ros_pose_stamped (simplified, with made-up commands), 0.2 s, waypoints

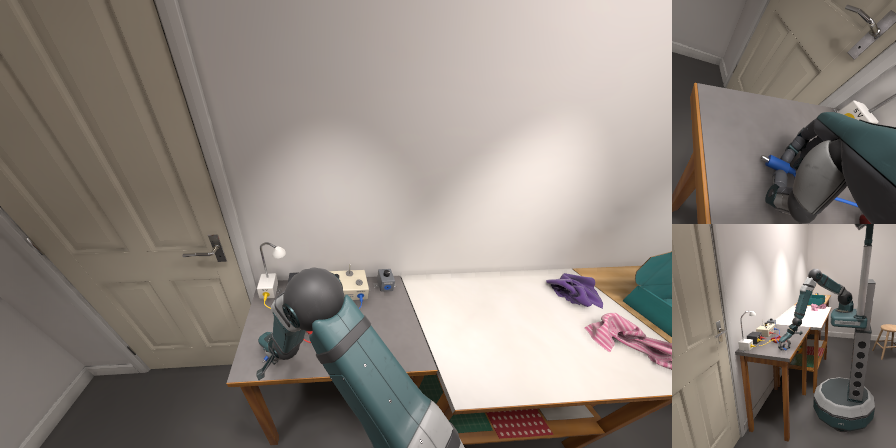R 460 376 -4, -1 4 -100, 78 63 2, 3, tips 17 33 107, 18 58 109, 6 43 74. Base. Camera 29 168 827, 84 -5 -54, -6 -100 0
pose: {position: {x: 0.4596, y: 0.3761, z: -0.0036}, orientation: {x: -0.431, y: -0.902, z: -0.015, w: 0.012}}
gripper: {position: 0.0031}
thumb: {thumb_x: 0.0174, thumb_y: 0.0326, thumb_z: 0.1070}
index: {index_x: 0.0182, index_y: 0.0582, index_z: 0.1085}
middle: {middle_x: 0.0065, middle_y: 0.0433, middle_z: 0.0741}
base: {forward: 0.0000, left: 0.0000, turn_left: 0.000}

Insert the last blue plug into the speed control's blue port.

pose: {position: {x: 0.4596, y: 0.3762, z: 0.0003}, orientation: {x: -0.432, y: -0.902, z: -0.014, w: 0.012}}
gripper: {position: 0.0000}
thumb: {thumb_x: 0.0184, thumb_y: 0.0386, thumb_z: 0.1030}
index: {index_x: 0.0192, index_y: 0.0522, index_z: 0.1045}
middle: {middle_x: 0.0065, middle_y: 0.0433, middle_z: 0.0711}
